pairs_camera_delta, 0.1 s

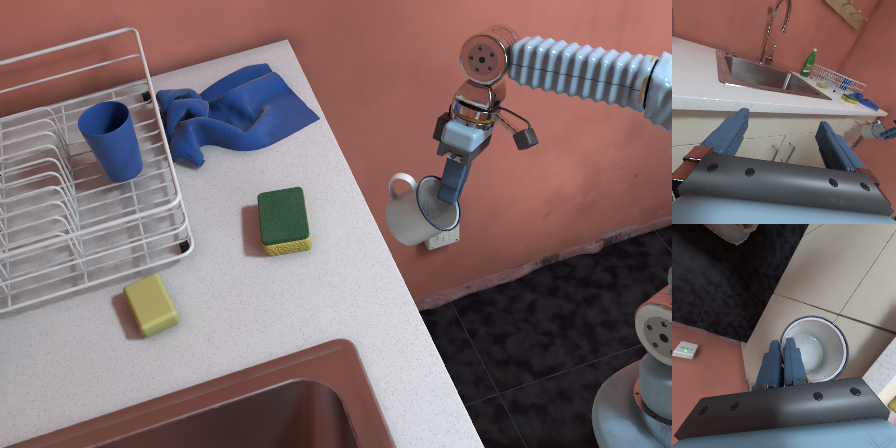R 173 -48 1251, -18 83 52, -48 39 -79, 9. L 392 358 697, -96 -4 27, 18 -84 51, 94. Camera 1760, -11 -66 -74

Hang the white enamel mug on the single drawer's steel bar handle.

R: position x=-11 y=+8 z=+25 rotation rx=+1.0 ry=-7.6 rz=-6.5 grip=-9 | L: position x=+0 y=+0 z=+0
